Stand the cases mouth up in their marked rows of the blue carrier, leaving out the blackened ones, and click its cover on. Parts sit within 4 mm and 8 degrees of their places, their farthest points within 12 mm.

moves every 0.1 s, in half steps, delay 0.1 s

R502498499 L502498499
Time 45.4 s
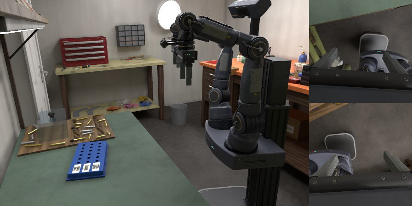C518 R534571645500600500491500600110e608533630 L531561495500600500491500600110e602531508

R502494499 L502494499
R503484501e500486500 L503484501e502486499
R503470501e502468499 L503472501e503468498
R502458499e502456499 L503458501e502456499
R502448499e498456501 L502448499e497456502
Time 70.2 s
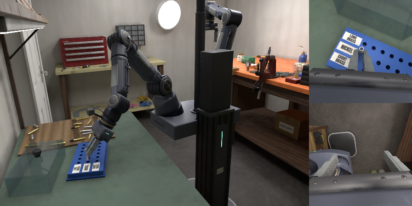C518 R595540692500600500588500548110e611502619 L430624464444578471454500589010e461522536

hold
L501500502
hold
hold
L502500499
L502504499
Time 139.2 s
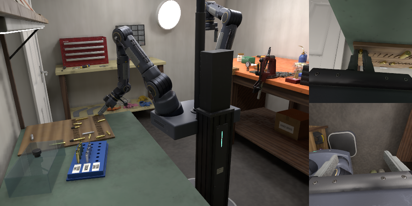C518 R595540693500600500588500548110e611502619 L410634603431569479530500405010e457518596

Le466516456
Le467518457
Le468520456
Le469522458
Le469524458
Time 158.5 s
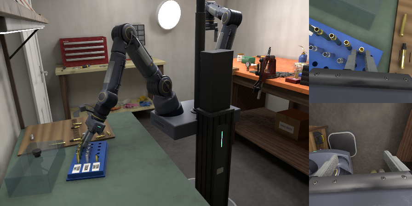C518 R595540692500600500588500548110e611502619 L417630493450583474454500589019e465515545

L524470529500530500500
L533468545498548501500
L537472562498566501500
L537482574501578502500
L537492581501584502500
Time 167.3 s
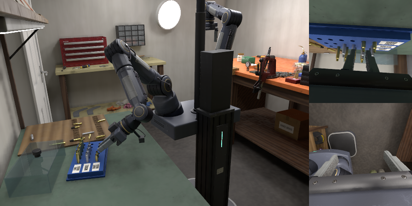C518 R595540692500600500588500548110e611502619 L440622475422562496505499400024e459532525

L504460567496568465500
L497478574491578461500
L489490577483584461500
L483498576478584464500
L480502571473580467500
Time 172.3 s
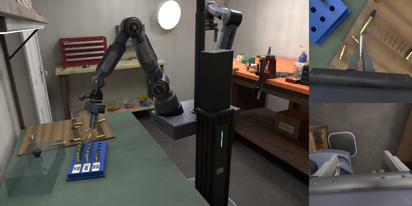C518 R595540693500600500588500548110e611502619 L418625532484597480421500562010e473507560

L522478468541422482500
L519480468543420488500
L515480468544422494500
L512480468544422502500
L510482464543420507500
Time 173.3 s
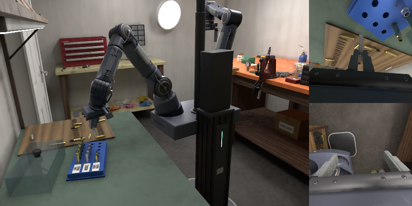C518 R595540692500600500588500548110e611502619 L424616512462585536431500428010e461516550

L500492447521422539500
L503496443516420542500
L504504445511424541500e502512470
L505514451504434535500
L505522461501452526500
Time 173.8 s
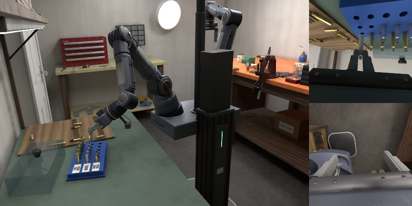C518 R595540692500600500588500548110e611502619 L424615499422561510487500401010e461519542

L503524476498472516500
L502516489498486508500
L501506497499494503500
L500500500
hold
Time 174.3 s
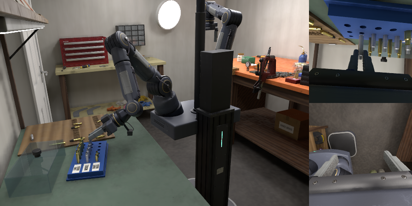C518 R595540692500600500588500548110e611502619 L425620493414550488514500401010e458524537

hold
L501500502
L501502502
L500506500
L500508500
L500510500
L501510502
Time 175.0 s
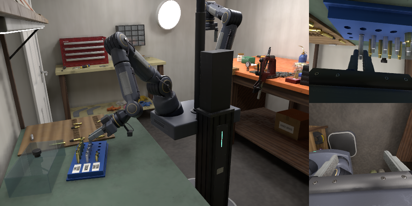C518 R595540692500600500588500548110e611502619 L425621493414550489513500401010e457525536

L501512502
L501510502
L500510500
L500510500
L501508502500500500510
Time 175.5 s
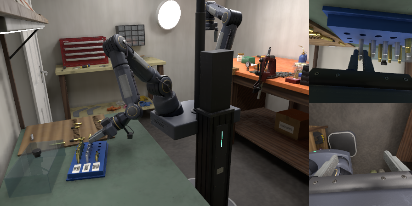C518 R595540692500600500588500548110e611502619 L425624493414550489513500401010e455528534

L503504501500500500509
hold
L500498500
hold
hold
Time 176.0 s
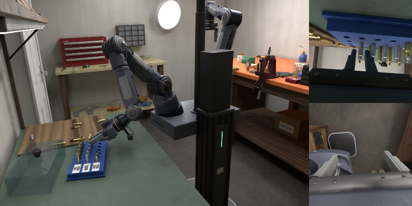C518 R595540692500600500588500548110e611502619 L425626493414550489513500401019e455529533

hold
hold
hold
hold
hold
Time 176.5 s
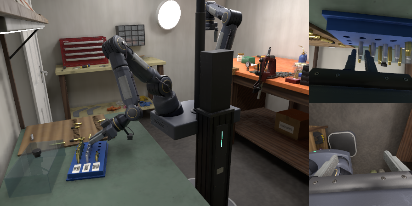C518 R595540692500600500588500548110e611502619 L425625493414550489513500401019e455529533

hold
hold
hold
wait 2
L504498502
L515492504
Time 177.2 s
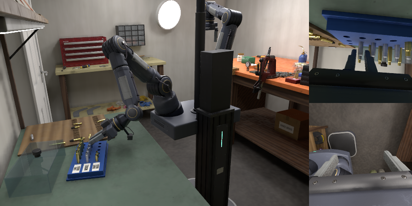C518 R595540692500600500588500548110e611502619 L425625493414550489513500401019e455529533

L527482508498504501503
L539472527500516500500
L546468547500532500500
L536468572499554498500
L521474592501572497500
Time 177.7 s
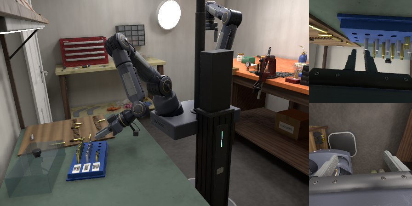C518 R595540692500600500588500548110e611502619 L433620499413550499501500400022e458525534

L506484606501582497500
L494492610499586498500
L485498611499590498500
L482500606499588498500
L480504603499588498500
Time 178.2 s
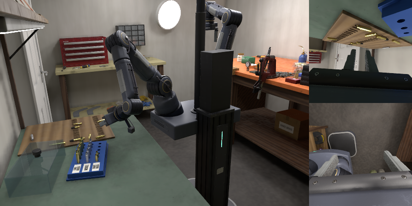C518 R595540692500600500588500548110e611502619 L434617523431552550441500419022e458524538

L479506598499586498500
L479508594499588498500
L478510589497588499500
L477512588498586501500
L476512583498584501500
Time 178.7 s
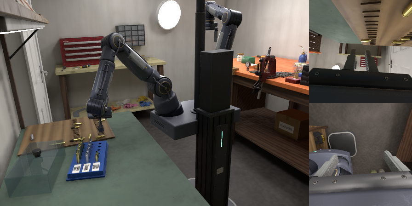C518 R595540692500600500588500548110e611502619 L428619552497554584400500496022e450525546

L475514577498584501500
L474518573498584501500
L475524563498574501500
L476526554498566501500
L484524537498546501500
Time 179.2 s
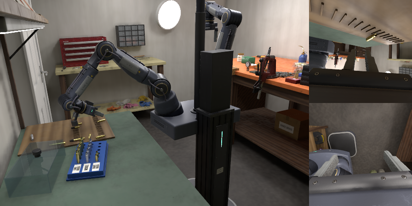C518 R595540693500600500588500548110e611502619 L421624572556555562425500567022e438535557

L490518521501528502500
L497510507
hold
hold
L503498501500500500500
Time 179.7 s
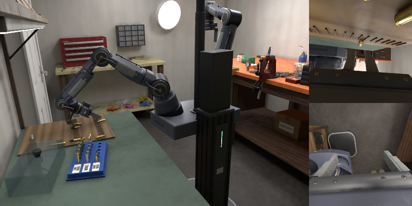C518 R595540693500600500588500548110e611502619 L418628577568556547443500582022e433541562

L502500499
L502510499
L503520501500502500500
L503524501
L503520501498500501478
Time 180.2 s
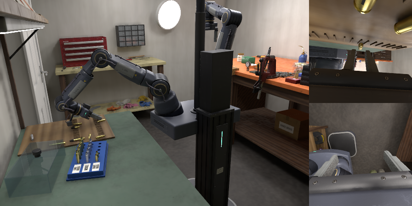C518 R595540693500600500588500548110e611502619 L418631577569556546444500583022e432543562

L502512499
hold
hold
L502496499
L504488492499500503500
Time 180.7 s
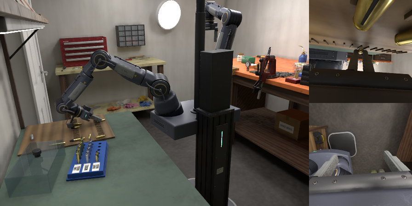C518 R595540693500600500588500548110e611502619 L418633577569556546444501583010e431544562

L507476481496502508500
L513464458488502518500
L517456436482502527500
L524460410477502537500
L526466391473504542500
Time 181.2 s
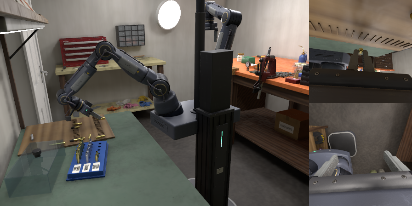C518 R595540693500600500588500548110e611502619 L420626567559570539445500583010e438534561

L526474384470504544500
L526480381469504547500
L528484380469504547500
L525484380471506546500
L524486378470504549500
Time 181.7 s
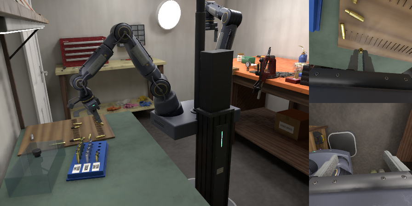C518 R595540693500600500588500548110e611502619 L427620536524596515448500585010e460514558

L524488378470504549500
L523490379472504548500
L521494385473504547500
L521498395476504543500
L518500408478502536500
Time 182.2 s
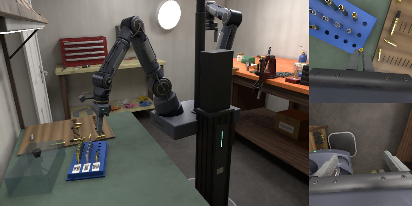C518 R595540693500600500588500548110e611502619 L433618504480598490451499587010e474507558

L517506417481502532500
L517516424482502531500
L514522428481504529500e470528448
L509522446486502522500
L507520467492500513500
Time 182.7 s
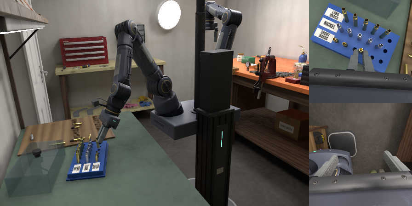C518 R595540692500600500588500548110e611502619 L437622483455586476453500588010e468512550

L503514486496502508500
L501504497
hold
hold
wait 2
L500500500
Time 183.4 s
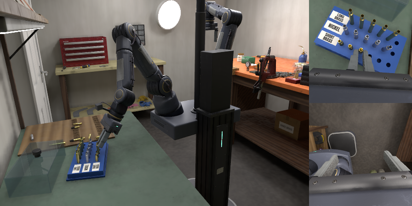C518 R595540692500600500588500548110e611502619 L438624480450583474454500589010e465515544

L500502500
L501506502
L501510502
L501512502
L500510500
L500510500
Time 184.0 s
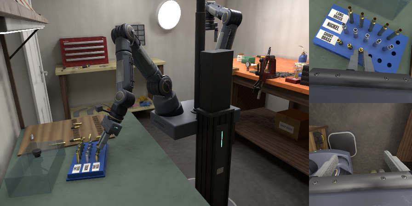C518 R595540692500600500588500548110e611502619 L438626481450583474454500589010e464516543

L500510500
L501510502
L501510502500500500510
L500506500500500500509
hold
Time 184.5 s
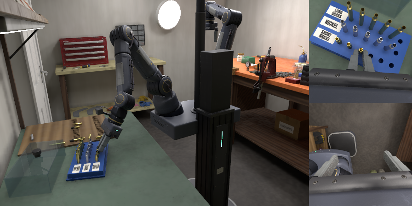C518 R595540692500600500588500548110e611502619 L438629481450583474454500589010e463518542

hold
hold
hold
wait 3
L505484504
L507468510500504500503
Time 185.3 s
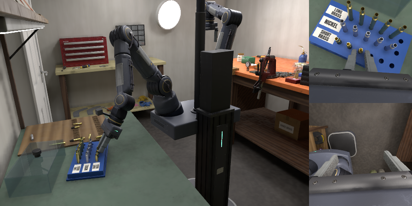C518 R595540692500600500588500548110e611502619 L437630481450583474454500589019e463518541

L502448525500518500500
L495438542500534500500
L481442561502556499500
L467454577501574497500
L457470587501584497500
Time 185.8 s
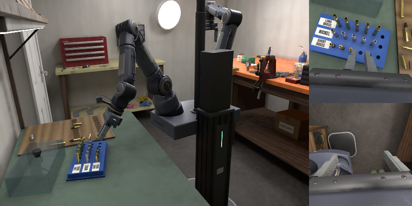C518 R595540693500600500588500548110e611502619 L436617489446583487477500597019e470511549

L452482590502588499500
L449492592502590499500
L449498589499590498500
L450502587499588498500
L451504586500588500500
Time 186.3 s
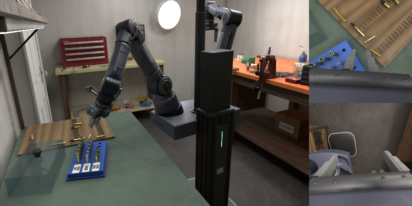C518 R595540692500600500588500548110e611502619 L424613513455584529555500584022e469511551

L451506586500590500500
L454508582499590498500
L456512578499588498500
L453514577498590501500
L454514572498588501500e452540496
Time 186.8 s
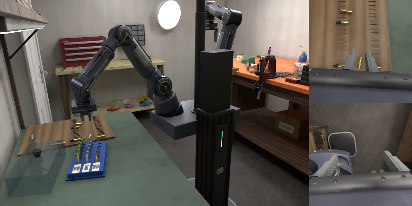C518 R595540692500600500588500548110e611502619 L411615535492585552599499515022e459517549

L454514572498588501500
L453516570498588501500
L452518568498588501500
L451522567498588501500
L452524561499584503500
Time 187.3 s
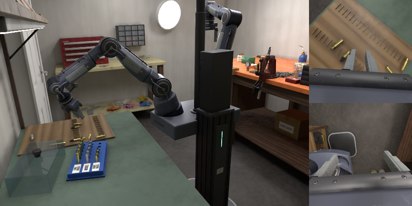C518 R595540693500600500588500548110e611502619 L398620554532586539578500437022e444530551

L455528554501578502500
L461530546500568500500
L475526531498546501500
L485520520499530503500
L494510506501512502500
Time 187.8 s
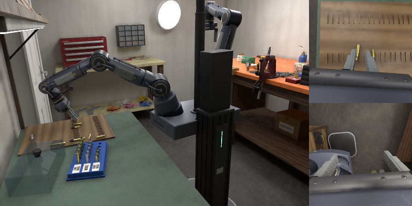C518 R595540693500600500588500548110e611502619 L386627568549586511523500403022e430546561

L499502503
hold
hold
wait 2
L503498498
L505496497
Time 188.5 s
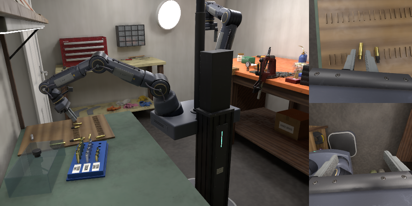C518 R595540693500600500588500548110e611502619 L385629569549586509518500402022e429548563

hold
hold
hold
L503510501
L503522501
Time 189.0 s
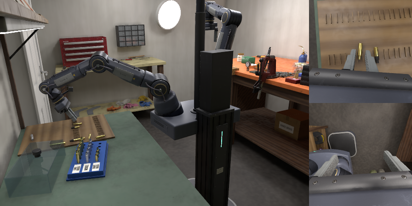C518 R595540693500600500588500548110e611502619 L386629568549587509518500402022e429548562

L503526498500498500500
L502520499500498500478
L502510499
L503504501
hold
